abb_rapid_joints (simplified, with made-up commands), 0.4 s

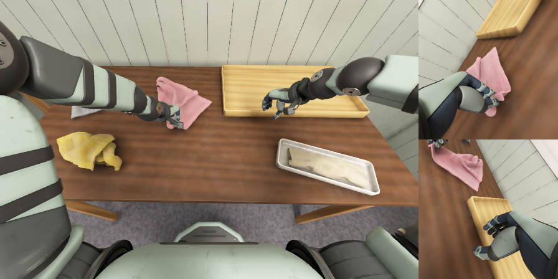R joints 149 43 30 111 30 -11 -50, 524 -220 124, 1 1 -100, 89 45 1, 37, tips 12 14 105, 18 64 105, 3 64 105, -11 65 102. L joints 146 3 12 115 4 7 -9, 530 130 54, 2 -1 -100, -97 22 -3, 0, tips 13 -31 105, 18 -43 106, 2 -41 105, -11 -38 102. Torso joints 602. Base. Head 0 55. Camera 126 -1 524, 57 0 -82, 0 -100 0
T_ROB_R: MoveAbsJ [149.5,42.6,29.7,110.6,30.2,-11.5,-50.3], v10, fine, tool0;
T_ROB_R: g_MoveTo 36.9;
T_ROB_R: Set_thumb [12.4,14.4,104.5];
T_ROB_R: Set_index [17.9,63.8,105.4];
T_ROB_R: Set_middle [3.0,64.2,105.1];
T_ROB_R: Set_ring [-10.7,65.2,102.5];
T_ROB_L: MoveAbsJ [145.9,2.9,11.5,115.3,3.8,7.0,-8.9], v10, fine, tool0;
T_ROB_L: g_MoveTo 0.0;
T_ROB_L: Set_thumb [13.2,-31.3,104.7];
T_ROB_L: Set_index [17.9,-43.4,105.9];
T_ROB_L: Set_middle [1.7,-41.3,105.0];
T_ROB_L: Set_ring [-10.8,-38.2,102.0];
Set_torso [601.5];
Set_base [0.0,0.0,0.0];
Set_head [0.0,55.1];

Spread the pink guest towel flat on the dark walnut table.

T_ROB_R: g_MoveTo 36.7;
T_ROB_R: Set_thumb [12.6,14.2,104.7];
T_ROB_R: Set_ring [-10.8,65.0,102.4];
T_ROB_L: MoveAbsJ [151.3,10.3,6.0,125.1,-3.1,8.2,-24.1], v150, fine, tool0;
T_ROB_L: Set_thumb [17.9,-66.4,84.9];
T_ROB_L: Set_index [15.3,-20.0,93.5];
T_ROB_L: Set_middle [4.6,-31.2,99.1];
T_ROB_L: Set_ring [-10.5,-38.5,102.5];
Set_base [-0.1,-0.1,0.0];
